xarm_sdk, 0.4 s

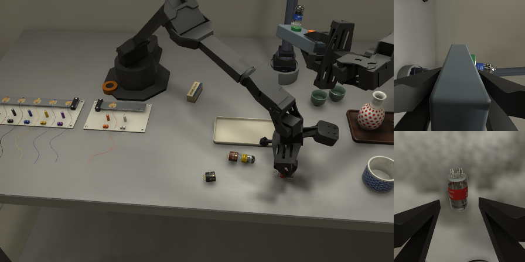R 416 -12 37, 3 21 -98, -99 14 0, 41. L 223 9 272, -86 -46 -21, -29 11 95, 31. Camera 1031 -169 786, -69 -8 -72, -10 100 -2
right.set_servo_cartesian([415.9, -12.3, 36.5, -179.9, 12.3, -98.1])
right.set_gripper_position(528)
left.set_servo_cartesian([223.3, 9.3, 271.6, 102.4, -13.3, -64.7])
left.set_gripper_position(404)

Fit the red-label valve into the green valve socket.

right.set_servo_cartesian([417.0, -6.2, 17.9, -179.5, 12.6, -97.6])
right.set_gripper_position(458)
left.set_servo_cartesian([223.3, 9.3, 271.5, 102.4, -13.3, -64.7])
left.set_gripper_position(347)
